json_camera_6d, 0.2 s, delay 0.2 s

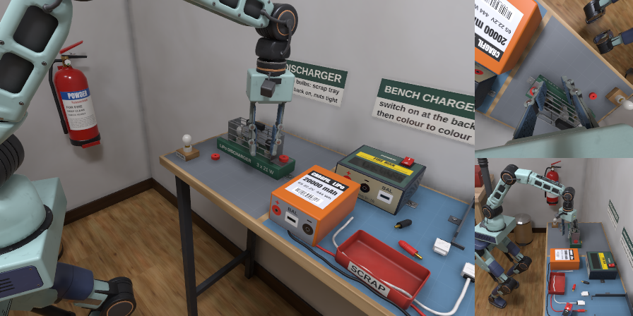R 65 -30 707, -4 87 49, -99 2 -12, 39. Base. Camera 417, 3 -87 -49
{"arm": {"position": [0.065, -0.030, 0.707], "rotation": [0.114, 0.493, -0.863, -0.993, 0.020, -0.120], "gripper": 0.039}, "base": [0.000, 0.000, 0.000]}

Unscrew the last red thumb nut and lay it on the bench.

{"arm": {"position": [0.124, -0.027, 0.728], "rotation": [0.371, 0.463, -0.805, -0.928, 0.152, -0.340], "gripper": 0.039}, "base": [0.000, 0.000, 0.000]}
